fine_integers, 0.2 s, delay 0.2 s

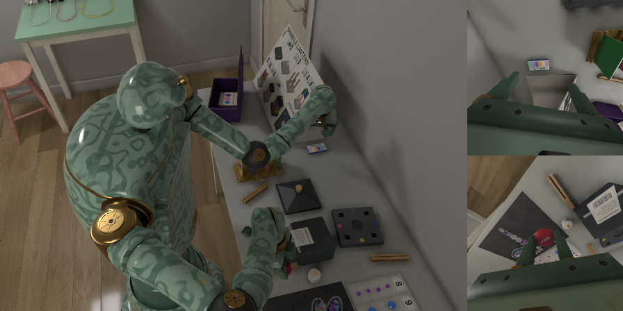R 437 -137 937, 26 -4 -97, 17 98 0, 36. L 520 424 926, -1 26 -96, -100 -4 0, 99. Base. Camera 410 -686 1986, -12 67 -73, 99 13 -4
43660,-13735,93658,2506,28679,-318,3567,52014,42405,92588,-21238,20383,2828,9924,0,0,0

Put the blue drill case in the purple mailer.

43620,-13712,93658,2508,28681,-328,3232,54214,45356,85392,-23992,17664,3045,9924,-7,0,0
